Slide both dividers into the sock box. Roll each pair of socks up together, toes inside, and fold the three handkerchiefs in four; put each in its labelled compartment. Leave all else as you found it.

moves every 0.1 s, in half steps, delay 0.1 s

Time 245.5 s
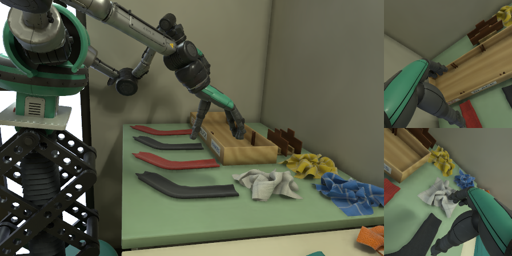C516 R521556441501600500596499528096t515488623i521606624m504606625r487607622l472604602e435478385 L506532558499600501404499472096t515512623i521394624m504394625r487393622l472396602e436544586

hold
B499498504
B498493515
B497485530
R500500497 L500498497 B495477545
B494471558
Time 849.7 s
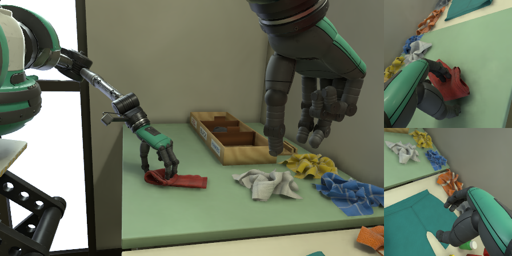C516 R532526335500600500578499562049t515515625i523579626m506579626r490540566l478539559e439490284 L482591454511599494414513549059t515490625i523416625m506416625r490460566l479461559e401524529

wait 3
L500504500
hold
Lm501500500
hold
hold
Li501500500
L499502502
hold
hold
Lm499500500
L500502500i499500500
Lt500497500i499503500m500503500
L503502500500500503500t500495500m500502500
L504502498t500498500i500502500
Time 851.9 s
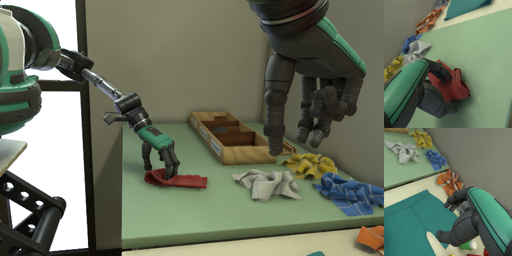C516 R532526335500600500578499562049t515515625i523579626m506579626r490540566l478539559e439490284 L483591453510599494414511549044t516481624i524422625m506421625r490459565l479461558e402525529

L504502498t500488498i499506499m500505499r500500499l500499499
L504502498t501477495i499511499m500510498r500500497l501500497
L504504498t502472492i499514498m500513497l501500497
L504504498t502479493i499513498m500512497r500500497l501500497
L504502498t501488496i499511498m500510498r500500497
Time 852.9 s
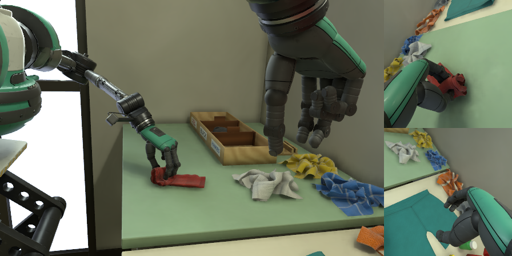C516 R532525335500600500578499562049t515515625i523579626m506579626r490540566l478539559e439490284 L486591452509599494414511549006t517458620i523437624m506437623r490460560l479460554e405526528

L505504496t501489497i499508498m499507498r500499498l500499498
L505502496t501487495i499509497m499508497r500499498
L507502498t501484494i499510497m500509497l500499499
L506502499t501483493i498512496m500510496r499499499
L506502499r499498499
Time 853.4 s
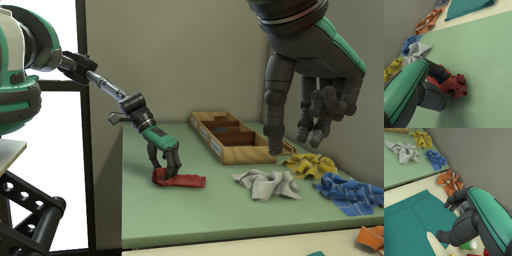C516 R532525335500600500578499562049t515515625i523579626m506579626r490540566l478539559e439490284 L487591451509599495414511549005t517458621i524438624m506439624r490458556l478459551e406527528

L505502496t501482492i498513496
L507502498m500510496
L507502498
L504502498m499511496
Li498514495m499511495
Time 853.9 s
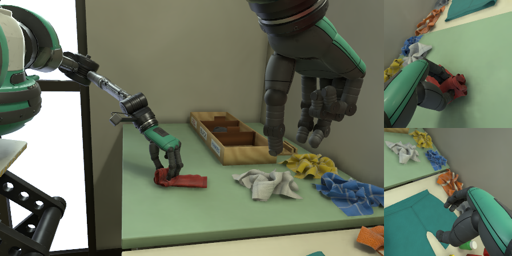C516 R532525335500600500578499562049t515515625i523579626m506579626r490540566l478539559e439490284 L488591451509599495414511549004t517458621i523438625m507439624r490457556l478458551e407527527

hold
Lt502481492
hold
hold
Lm499511495
hold
hold
L502502501
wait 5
L504494498504498508500
L507484498510496517500
L510476497513496522500
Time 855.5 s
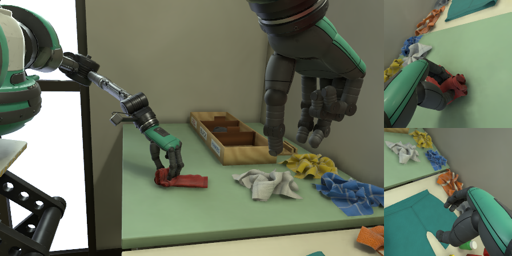C516 R532525335500600500578499562049t515515625i523579626m506579626r490540566l478539559e439490284 L488590451508600495413509549004t517458622i523438625m505440624r490457556l478458551e409527527

L510474497512496524500
L511478496512494524500t501480491m500511495
L514486495512492524500
L514490495511492526500
L515492496511492526500i498515495
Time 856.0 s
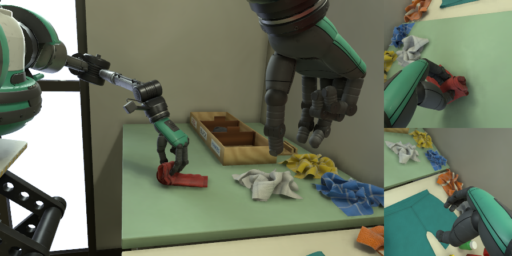C516 R532525335500600500578500562049t515515625i523579626m506579626r490540566l478539559e439490284 L490586450488599505411486544004t517458622i523438625m506440624r490457556l478458551e420527523

L515492496514492525500
L514492495514490525500m500511495
L514492495512490524500
L514492495511490526500t502479490
L515496496510490527500m499511495
